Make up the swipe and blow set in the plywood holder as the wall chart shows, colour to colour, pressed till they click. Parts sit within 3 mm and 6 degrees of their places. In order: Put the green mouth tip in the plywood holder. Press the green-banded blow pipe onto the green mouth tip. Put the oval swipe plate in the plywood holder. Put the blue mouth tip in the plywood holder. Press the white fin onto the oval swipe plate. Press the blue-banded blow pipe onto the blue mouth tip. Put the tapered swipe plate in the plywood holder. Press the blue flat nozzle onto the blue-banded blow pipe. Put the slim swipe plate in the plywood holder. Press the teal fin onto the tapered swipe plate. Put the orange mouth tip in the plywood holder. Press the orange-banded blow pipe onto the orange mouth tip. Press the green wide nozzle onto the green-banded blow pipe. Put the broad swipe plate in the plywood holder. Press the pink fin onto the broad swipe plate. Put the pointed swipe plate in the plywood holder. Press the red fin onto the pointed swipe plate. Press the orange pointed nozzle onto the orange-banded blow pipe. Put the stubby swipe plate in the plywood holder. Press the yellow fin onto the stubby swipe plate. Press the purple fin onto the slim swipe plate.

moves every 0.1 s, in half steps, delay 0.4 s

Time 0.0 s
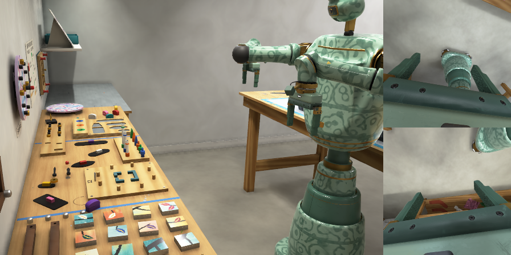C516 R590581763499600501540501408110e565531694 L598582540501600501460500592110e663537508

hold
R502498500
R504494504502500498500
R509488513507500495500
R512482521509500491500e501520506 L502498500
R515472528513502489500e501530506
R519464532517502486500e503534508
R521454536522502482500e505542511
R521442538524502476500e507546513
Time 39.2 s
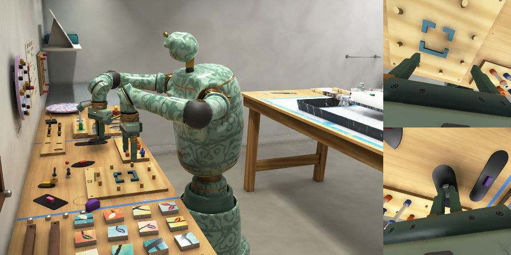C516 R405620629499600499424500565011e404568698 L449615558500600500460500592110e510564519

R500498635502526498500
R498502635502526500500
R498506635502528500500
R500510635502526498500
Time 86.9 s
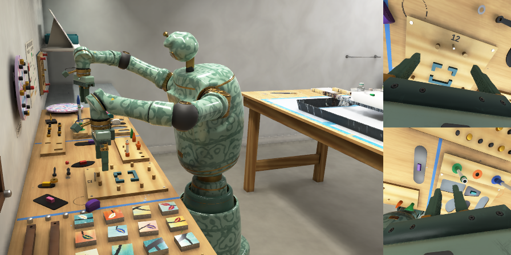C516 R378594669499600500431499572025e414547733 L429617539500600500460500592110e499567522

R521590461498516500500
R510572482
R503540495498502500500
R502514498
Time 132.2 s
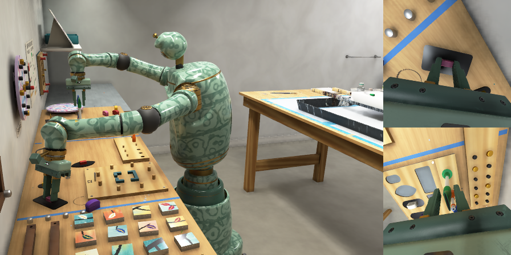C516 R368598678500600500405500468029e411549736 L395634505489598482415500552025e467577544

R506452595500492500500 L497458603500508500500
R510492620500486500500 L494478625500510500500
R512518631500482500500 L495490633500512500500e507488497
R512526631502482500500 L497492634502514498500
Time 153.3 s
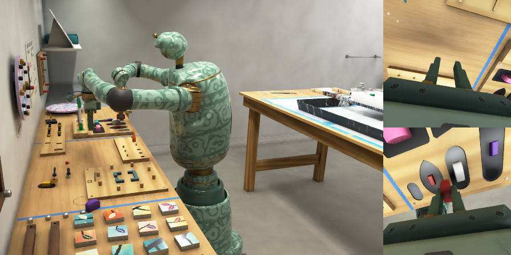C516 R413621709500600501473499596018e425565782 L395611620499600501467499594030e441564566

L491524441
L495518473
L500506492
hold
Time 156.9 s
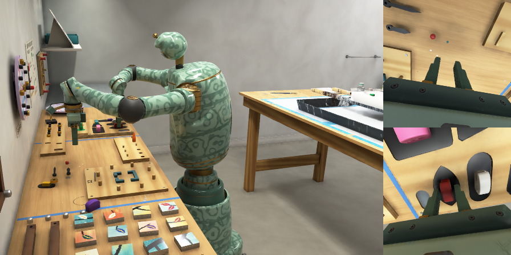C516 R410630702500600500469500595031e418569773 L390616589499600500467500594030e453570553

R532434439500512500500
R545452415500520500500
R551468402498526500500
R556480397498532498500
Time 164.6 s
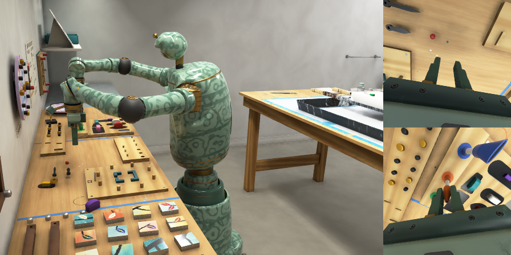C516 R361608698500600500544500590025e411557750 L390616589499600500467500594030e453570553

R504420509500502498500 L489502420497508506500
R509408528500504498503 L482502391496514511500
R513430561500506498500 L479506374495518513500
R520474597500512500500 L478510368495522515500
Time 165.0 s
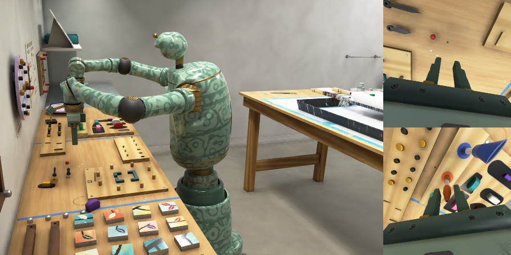C516 R361606698500600500544500590029e411556750 L389616588499600500468500595019e453571553

R526506621500516500500 L478512368495522517500
R528518630500520498500 L478516370497520518500
R529522628500522498500 L482526389497514514500
R527524625500522500500 L486536422499510508500
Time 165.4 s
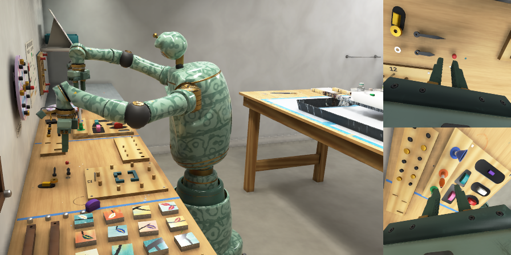C516 R362591702501600500546500589032e415546753 L386617569494600499475500597019e459575549

R527528627500524500500 L492530458497506506500
R527530627502526498500 L497514483
R529530626502526498500
R527530625502524500500
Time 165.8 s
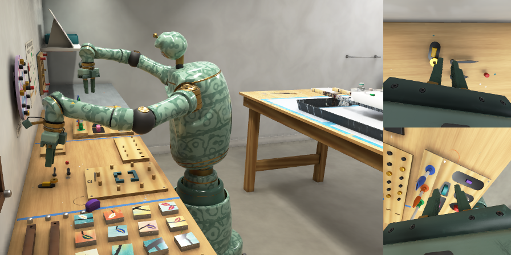C516 R368592731501600499559500581032e424549775 L381621539482598499491499600019e463579547

R527532625500524500500
R525534623500524500500
R525536623502522500500
R526540621502520498500
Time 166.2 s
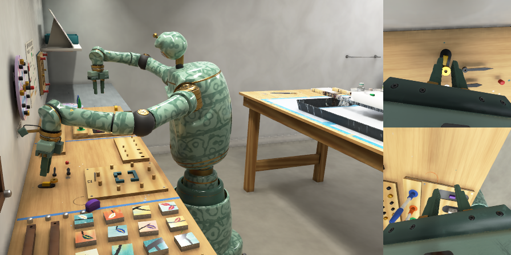C516 R373598755501600499571500571032e436555792 L380625533479598499493500600019e462581547

R526544619502518498500
R525548615502516500500
R521552594500510500500
R513554560500506500500
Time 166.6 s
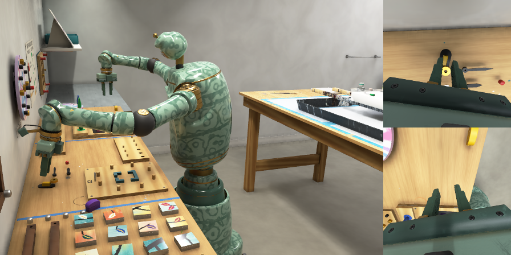C516 R379605781500600498582501557032e449561802 L380625533479598498493500600019e462581547

R507540528
R502518509
hold
hold
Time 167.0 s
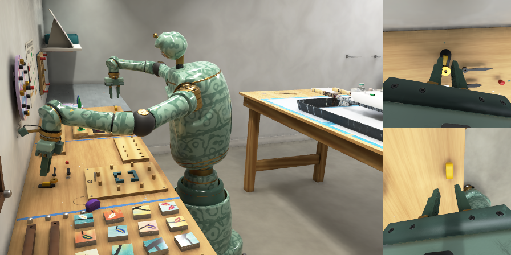C516 R385617808501600498589500546032e456567806 L380625533479598498493500600019e462581547

L498514498500498500500
L499528496
L499536496
L500534498
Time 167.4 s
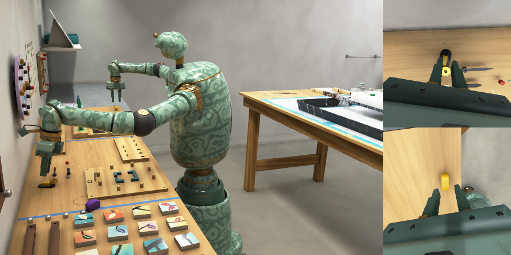C516 R386622812501600499590500544032e457568806 L380625533479598498493500600019e462581547

L500524500
L500512500
L502504500
hold
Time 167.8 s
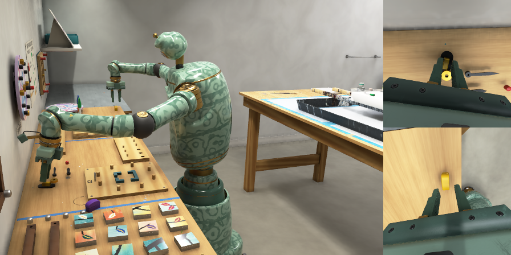C516 R386622812501600499590500544032e457568806 L380631533479598498492500600019e462583548

hold
L500498500500500500481
hold
hold
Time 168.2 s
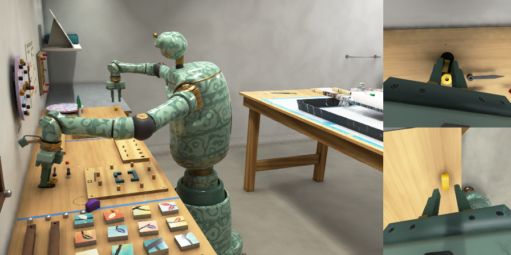C516 R386622812501600499590500544032e457568806 L380634533479598498492500600019e462584548

hold
hold
hold
hold
hold
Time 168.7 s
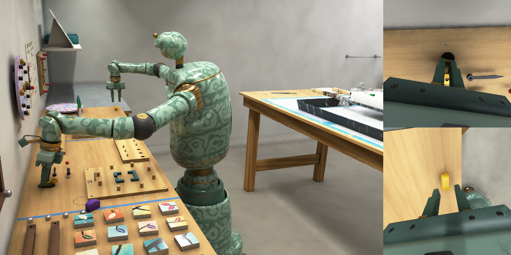C516 R386622812501600499590500544032e457568806 L380634533479598498492500600011e462584548

L502500498
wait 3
L502496490
L503494482
L503494476
L501496476
L500498480
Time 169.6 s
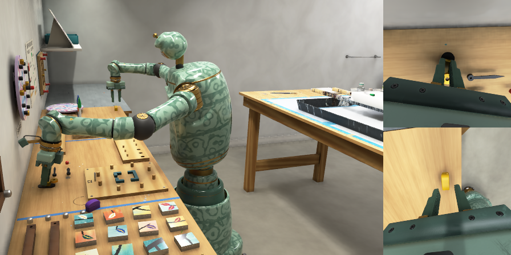C516 R386622812501600499590500544032e457568806 L380634532479598498492500600011e462584548

L501494484
L502470490
L502446502
L509440536
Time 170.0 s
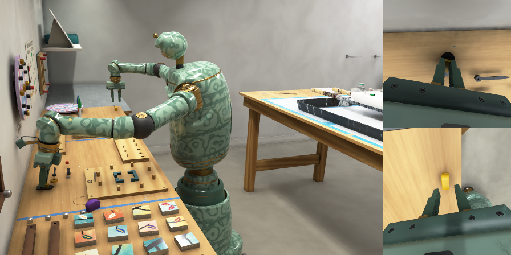C516 R386622812501600499590500544032e457568806 L380633528479598498492500600011e461584548

L518446575500498500500
L527464605502496500500
L530480620502496500500
L531492626502496498500
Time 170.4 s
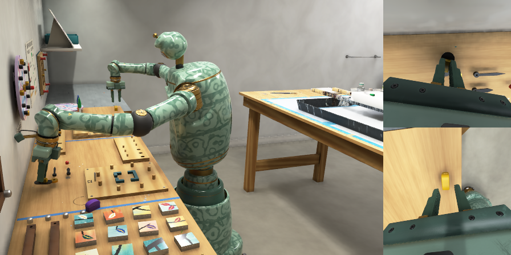C516 R386622812501600499590500544032e457568806 L380626527479598498492500600011e460581548

L531494628502496498500
L533496628502496498500e496488501
L533496628502494498500
L531496628502494500500
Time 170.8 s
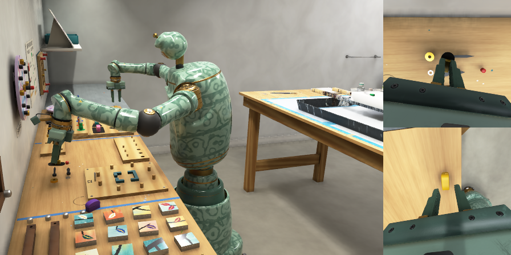C516 R386622812501600499590500544032e457568806 L385619549478598497489501599011e468579544

L531498628502494500500
L530500630502494498500
L530500630502494498500
L531500628500494500500
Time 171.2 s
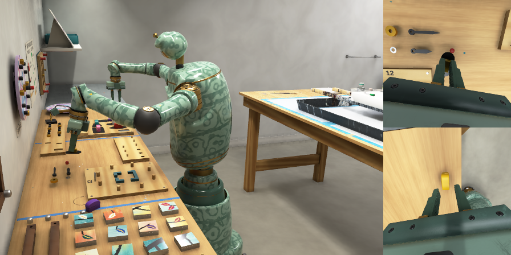C516 R386622812501600499590500544032e457568806 L392618576478598496485501599011e467577544

L533500628500494500500
L533500628502494498500
L531500626502494498500
L531502626502494500500
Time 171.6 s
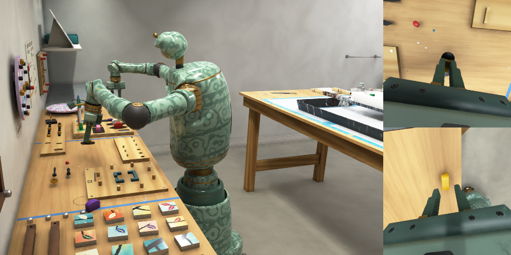C516 R386622812501600499590500544032e457568806 L398617604479598495481500598011e457575550

L531502626502494500500e435480596
L531502626502494500500e441484605
L529504626502494500500e450482613
L531506626502494500500e459482616
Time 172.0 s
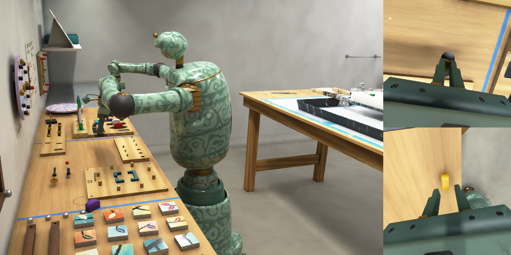C516 R386622812501600499590500544032e457568806 L405618631479598494476501597011e442570564

L531506626502496500500e469488620
L529510624502498500500e479496620
L529514617502498500500e490502616
L522524588502498500500
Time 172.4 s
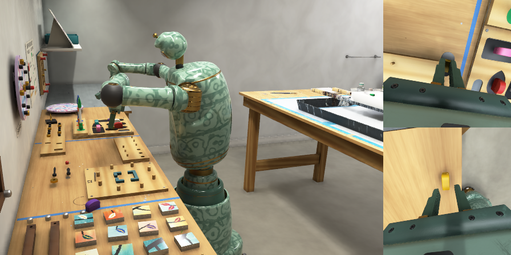C516 R386622812501600499590500544032e457568806 L411619658479598493471501596011e429565586

L513530551
L504522521
L501508506
hold
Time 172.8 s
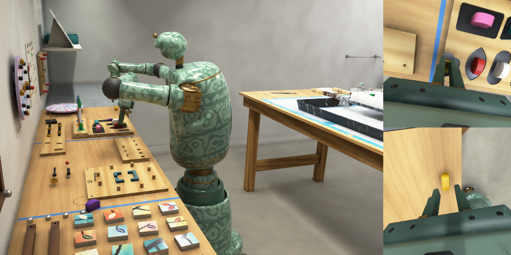C516 R386622812501600499590500544032e457569806 L418622684480598492469501595011e425563613

hold
L500506498500498500500
L500514498
L500518500500498500500
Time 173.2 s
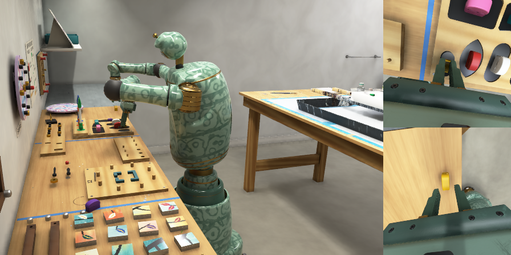C516 R386622812501600499590500544032e457568806 L418626688480598493468500595011e425566620

L502516500
L502512500
L500510500
L500508500
L502506500
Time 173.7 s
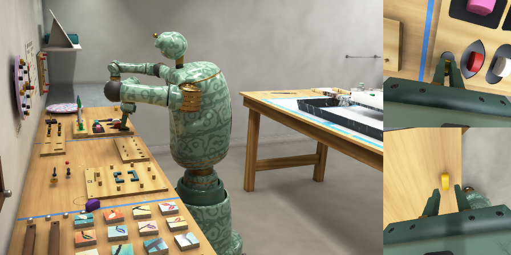C516 R386622812501600499590500544032e457568806 L418628688480598493467500595011e425567620

L502504500
hold
L500504498
hold
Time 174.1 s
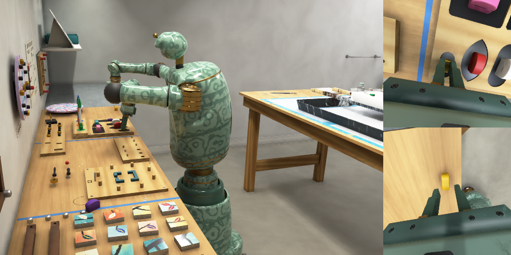C516 R386622812501600499590500544032e457568806 L418630688480598493467500594011e425569620

R500500500500502500500
R498502500500516500500 L500500498
R496506501500528500500 L500498498
R496518501502524500500
R498532500502516502500 L502498500
R500544498
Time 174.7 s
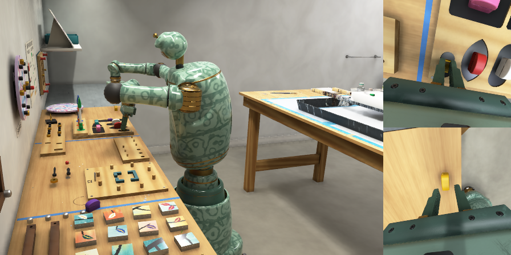C516 R386622812501600499590500543032e457568806 L419631688480598493467500594011e424569620

R500546500
R500532500
R500516500
R500506500
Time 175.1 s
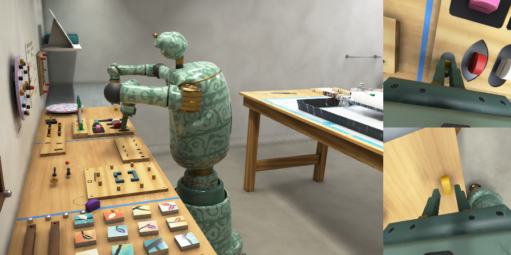C516 R385628812500600500596500528032e456569806 L419631688480598493467500594011e425569620

hold
hold
R502498500502500500468 L500500500500500500513
hold
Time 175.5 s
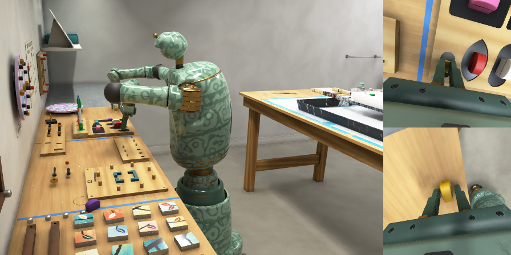C516 R385634812500600500596500528032e456571806 L419631688480598493467500594011e425569620

hold
hold
hold
R500498498
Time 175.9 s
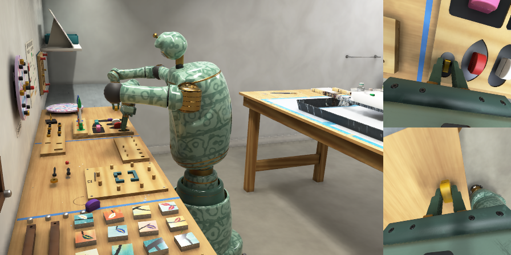C516 R385634812500600500596500528018e456571806 L418631688480598493467500594024e425569620

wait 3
R502468500 L502464498500500500507
R505440497 L502436490e502458488
R515432464498492500500 L505440450502498498500e502462447
R526440428498482500500 L508464404503496496500e505474401
R534458397500472500500 L507478377501494496500e511486378
R539476379500464500500 L508486371501492496500e522494374
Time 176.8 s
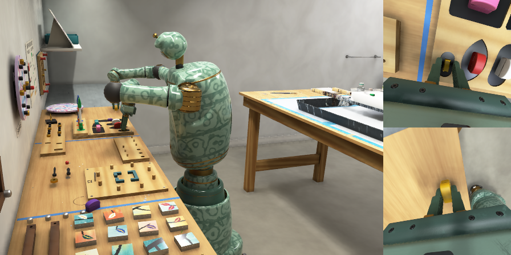C516 R385632812500600500596500528018e456571806 L418628688480598493467500594031e425567620

R542488374498456498500 L508492371501490496500e534496374
R543492372498450498500 L508492371499490496500e546498378
R543494372498446498500 L510494372499490496500e556508378
R545496372498444498500e473486491 L510496372501490496500
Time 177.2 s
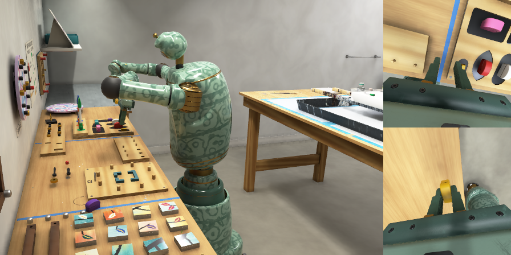C516 R389620799499600500592501539018e461569808 L419619671481598494465499594031e426561602

R543498370498442500500e462480487 L508498371501488496500
R543498370498440500500e448472476 L508496371499488496500
R545500370498438498500 L510498372499488494500
R545500370498440498500 L508498371501488494500
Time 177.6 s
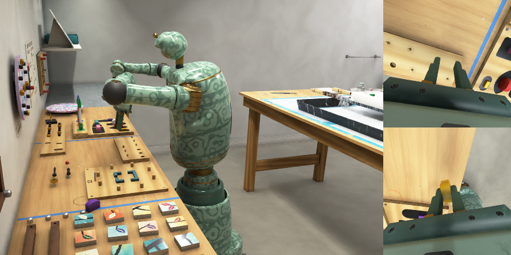C516 R397618775499600500576500565018e460569807 L421617647484598494459499591031e435561575

R545504370496442497500 L510498372501488494500
R545504370496444497500 L510498372501488496500
R545506372498448500500 L508498371501486496500
R545508372498452500500e411478400 L508500371501486494500
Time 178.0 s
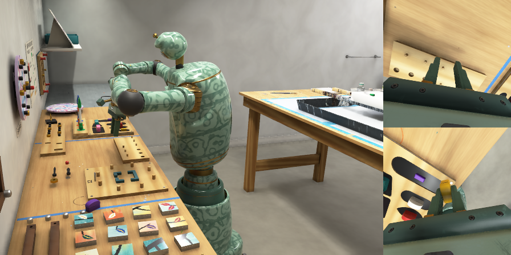C516 R407617745500600501537500593018e449563802 L423616617488599494451499587031e455565552

R545512372498456498500 L510502372501488494500
R541518380498464498500 L510500372501488496500
R532528408496476497500 L508500371501488496500
R521534445496486499500 L508500373503488496500
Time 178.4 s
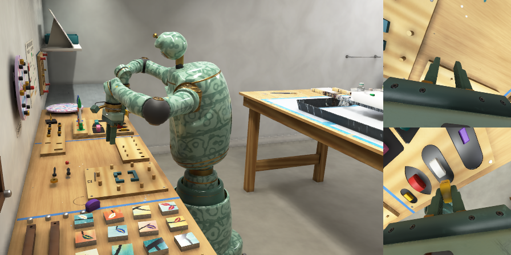C516 R415618718500600501497499600018e431559787 L424616589491599495443499582031e478568539

R511524476 L509502376503488496500
L510502374500488498500
L508502371500490498500
R502500500 L508504373501490496500
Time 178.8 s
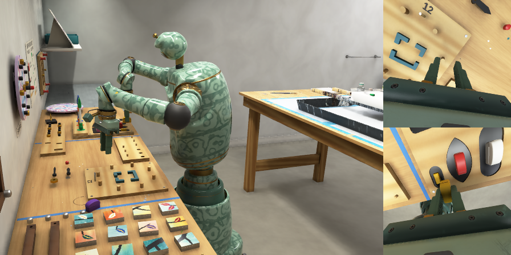C516 R423621695500600501472499596018e415557764 L426616565495600496437499578031e495571536

L508506373501490496500
L508506373500492498500
L508510375500492498500
L508514383498494498500
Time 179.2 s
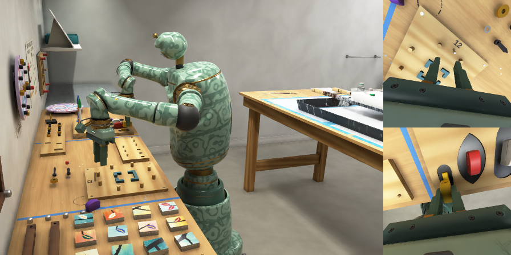C516 R424625690500600500468501595018e414559761 L428616535497600499430499572031e501571535

L505520411498496500500
L503526442
L504518470496498499500
hold
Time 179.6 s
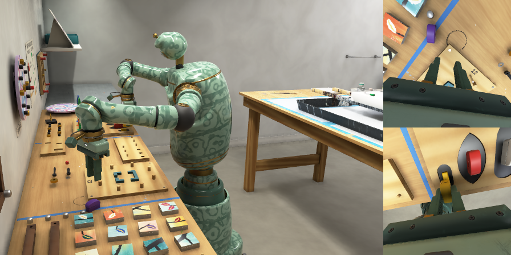C516 R424625690500600500468501595018e414559761 L429618508500600501426499567031e495572536

hold
hold
hold
hold
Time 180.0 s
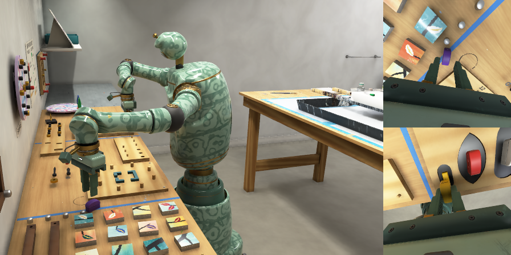C516 R424625690501600500468501595018e414559761 L430622494500600501424499565031e488573537

L498500500
hold
hold
hold
R498500500
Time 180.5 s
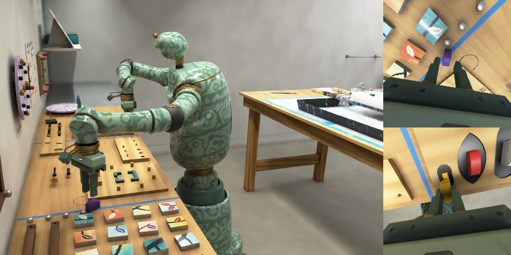C516 R424625690501600500468501595018e414559761 L430622494500600500424500565031e488573537

R483502495
R467506492
R474508495
R492510499
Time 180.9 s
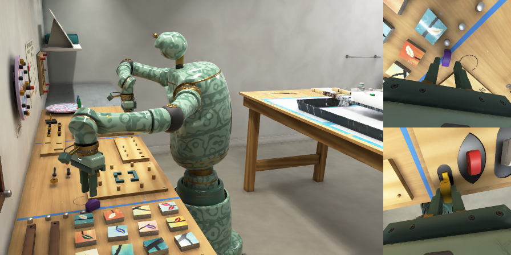C516 R424625690501600500468501595018e414559761 L430622494500600500424500565031e488573537

R500514500
R502516500
R500518500
R500518500
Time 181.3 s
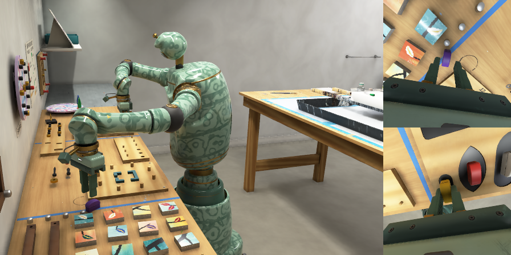C516 R419626689501600500468501595018e413560760 L430622494500600500424500565031e488573537

R502518500
R502522500
hold
R502522500
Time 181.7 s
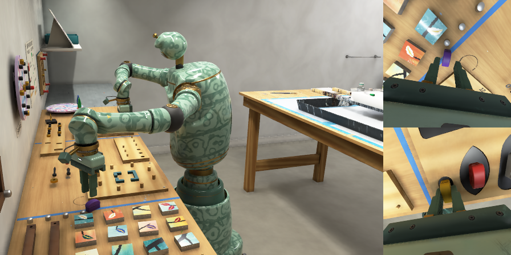C516 R419630689501600500468500595018e413562760 L430622494500600500424500565031e488573537

hold
hold
L498498502
hold
hold
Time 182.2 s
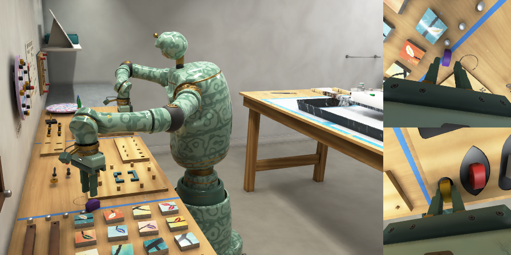C516 R419630689500600500469500595018e413563760 L430622494500600500424500565031e488573537

hold
R502508500 L505520507500498500500
R502498500 L508540512500494500500
R502494500 L507548507
L504546503
L502534500
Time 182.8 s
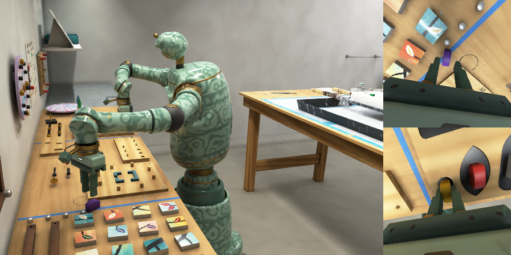C516 R419630689500600500469500595018e413563760 L430622494500600500424500565031e488573537

L502518500
L502506502
hold
hold
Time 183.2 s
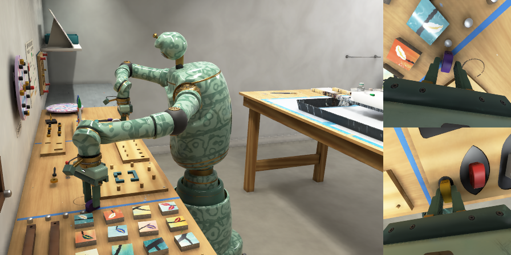C516 R420630689501600500468501595018e413562760 L431633495500600500422500563031e491575536

R500500500500500500513 L500500500500500502469
hold
hold
hold
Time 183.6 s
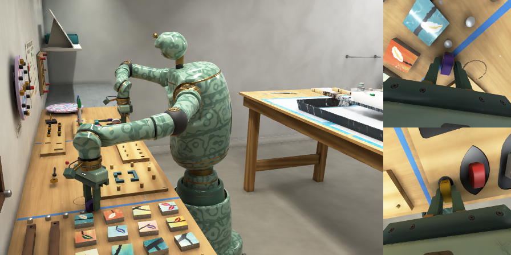C516 R419630689501600500468501595018e413562760 L431634495500600500422500563031e491576536

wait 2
R502470502500500500519 L502470500
R500442510 L501442504e504482499
R495436548 L496432534500502498500e509476498
R489446590502500500500 L487438567
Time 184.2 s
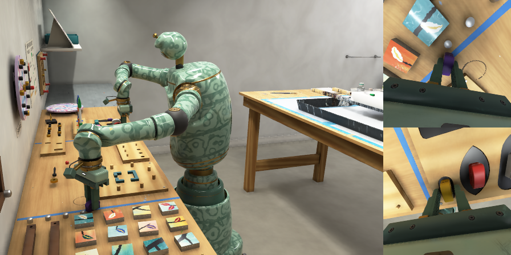C516 R419630689501600500468501595031e413562760 L431634495499600500422500563018e491576536

R487458613 L481454598500504500500
R488466618 L476474616502506500500
R488472618502500500500 L474486623502506498500
R485474619 L474488627502508498500
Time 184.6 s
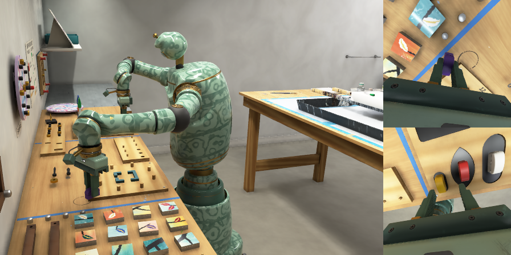C516 R419619696500600500468501595050e416557765 L430623500500600500423500564018e493573536

R485476621 L474488627502508500500
R485478621 L474490627502508500500
R485480623 L472492627502508500500
R485482623 L472492627502510500500
